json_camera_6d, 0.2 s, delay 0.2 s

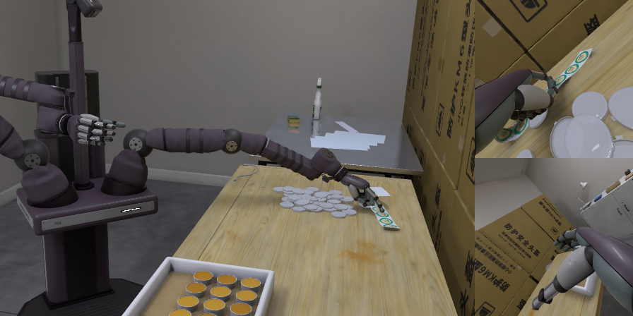R -338 -87 1451, 99 12 2, 0 14 -99, 114, tips 15 -24 137, 21 109 141, 4 109 141, -13 110 136, -28 111 118. L 483 203 1991, 26 96 13, -87 18 45, 0, tips 34 -89 105, 29 -116 140, 5 -31 67, -8 -30 61, -21 -30 56. Camera 727, 4 -96 -28
{"right": {"position": [-0.338, -0.087, 1.451], "rotation": [0.122, -0.983, -0.139, 0.001, 0.140, -0.990], "gripper": 0.114, "thumb": [0.015, -0.024, 0.137], "index": [0.021, 0.109, 0.141], "middle": [0.004, 0.109, 0.141], "ring": [-0.013, 0.110, 0.136], "little": [-0.028, 0.111, 0.118]}, "left": {"position": [0.483, 0.203, 1.991], "rotation": [-0.409, 0.237, -0.881, -0.874, 0.176, 0.453], "gripper": 0.000, "thumb": [0.034, -0.089, 0.105], "index": [0.029, -0.116, 0.140], "middle": [0.005, -0.031, 0.067], "ring": [-0.008, -0.030, 0.061], "little": [-0.021, -0.030, 0.056]}}

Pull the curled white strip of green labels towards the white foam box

{"right": {"position": [-0.339, -0.087, 1.451], "rotation": [0.120, -0.983, -0.139, 0.001, 0.140, -0.990], "gripper": 0.114, "thumb": [0.015, -0.024, 0.137], "index": [0.021, 0.109, 0.141], "middle": [0.004, 0.109, 0.141], "ring": [-0.013, 0.110, 0.136], "little": [-0.028, 0.111, 0.118]}, "left": {"position": [0.484, 0.211, 1.937], "rotation": [-0.441, 0.236, -0.866, -0.856, 0.180, 0.485], "gripper": 0.000, "thumb": [0.035, -0.089, 0.106], "index": [0.029, -0.117, 0.140], "middle": [0.005, -0.031, 0.067], "ring": [-0.008, -0.030, 0.061], "little": [-0.022, -0.030, 0.056]}}
